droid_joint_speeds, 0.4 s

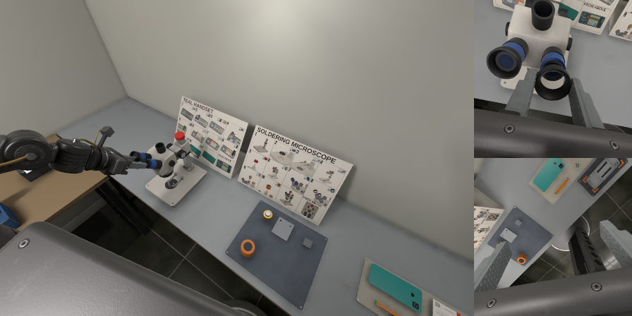R joints 159 52 -137 121 -83 38 -166, 390 -410 1369, 0 0 -100, -77 -64 0, 110. L joints 94 98 -119 120 -27 -14 -93, 429 514 1096, 63 -15 -76, -23 -97 1, 40. Torso joints 932. Base. Head 20 48. Camera 124 27 1626, 63 23 -74, 34 -94 0

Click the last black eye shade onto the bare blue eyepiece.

[0.00, 0.00, 0.00, 0.00, 0.00, 0.00, 0.00, 0.00, -0.07, -0.13, -0.12, -0.08, 0.23, -0.05, -0.03, 0.99, 0.000, 0.000, 0.000, 0.000, 0.00, 0.00]
